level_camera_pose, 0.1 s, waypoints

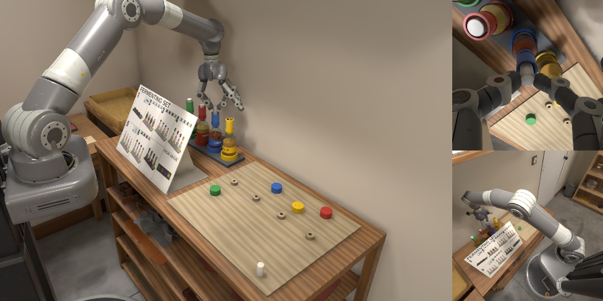R -41 569 1337, 5 100 -1, 99 -5 -11, 12, tips 0 -19 175, 30 96 176, 0 16 177, -30 107 171. Base. Camera 796, 0 50 86, 100 -1 0
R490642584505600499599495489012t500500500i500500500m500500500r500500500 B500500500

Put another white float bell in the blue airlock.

R490645585505600499599495489000t500514494m500478490 B500500499
